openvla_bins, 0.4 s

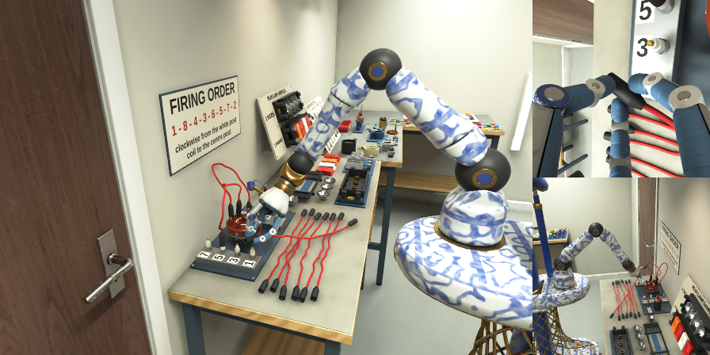R -38 162 984, -56 82 -11, 60 49 63, 16, tips 0 -15 146, 14 8 148, -15 7 149. Base. Camera 623, -3 -93 -37

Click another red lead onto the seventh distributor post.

126 134 133 128 130 129 3 128 128 128 128 128 128 128 128 128 128 128 128
